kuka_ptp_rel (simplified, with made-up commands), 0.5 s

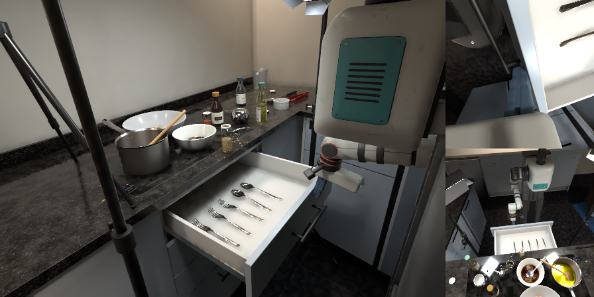R joints -49 3 132 2 -71 93, 186 -230 94, 20 0 -98, 98 -1 20, 0. Torso joints 856. Camera -32 482 598, 60 -68 -42, -77 -63 -7

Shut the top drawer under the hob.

PTP_REL {A1 16.72, A2 -0.45, A3 -11.78, A4 0.81, A5 8.60, A6 -0.57}
